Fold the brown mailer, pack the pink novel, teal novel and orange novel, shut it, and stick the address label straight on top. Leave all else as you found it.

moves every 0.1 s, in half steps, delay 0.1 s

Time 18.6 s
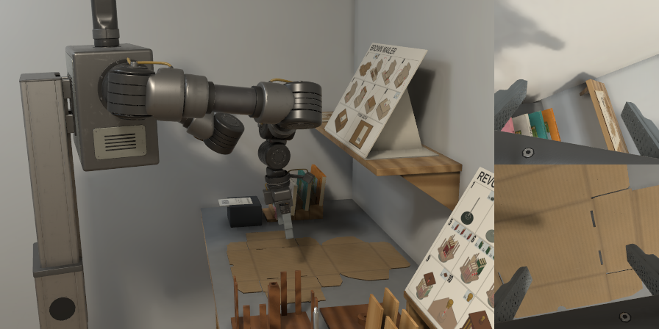C513 R523645662513599502511500401110e529551608 L486578802575519563553426458110e480585711

L481464532528502519500e482528534
L478452536536502527500e475534544
L479438538544502534500e467538550
L480426535554504540500e458544562
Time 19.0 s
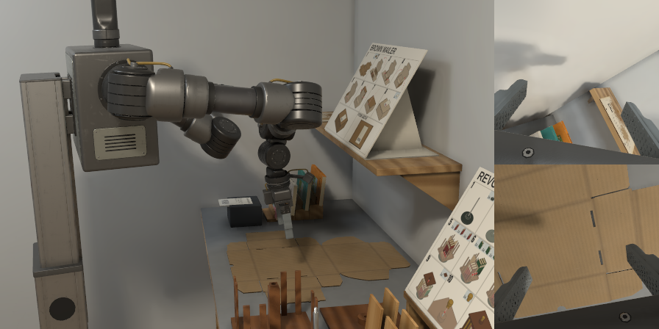C513 R523645662513599501511500401110e529551608 L483572807574517565561442446110e477590717

L487420527560506548500e450548568
L498416514567510556500e438550572
L513418500572512562500e431548576
L530426480577516566500e421546578
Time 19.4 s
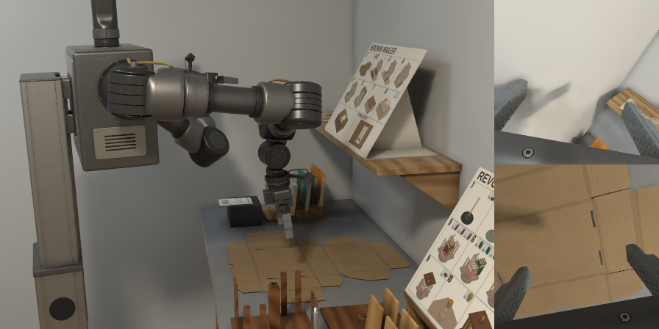C513 R523645662513599502511500401110e529551608 L481557813571515568570490429110e466600730

L548444462578520570500e413540576
L566468440581524575500e404536576
L576502421581528580500e398530572
L580540405579532583500e395522567
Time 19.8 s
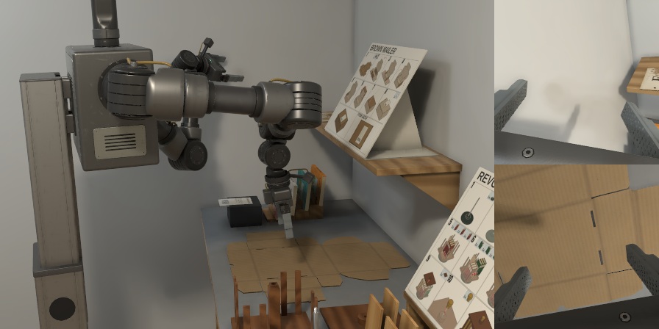C513 R523645662513599502511500401110e529551608 L490546807573515567547560435110e447610747

L579578395577538584500e392512562
L564616389572542584500e394504556
L544652388566544585500e394498552
L517674393561546584500e399492545
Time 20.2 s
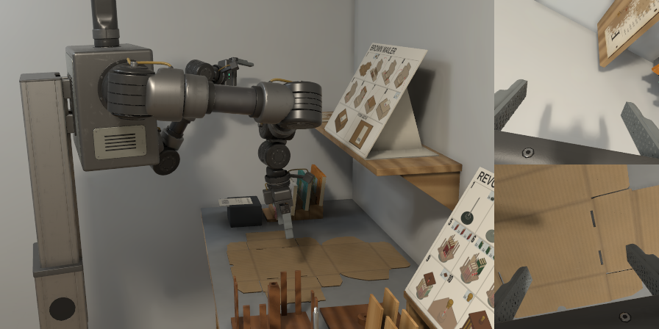C513 R523645662513599502511500401110e529551608 L505560788576526559487596475110e423612762

L488688401553548581500e404486540
L460694408546548577500e408482536
L435688421539544572500e415478532
L417672435531542565500e426474527
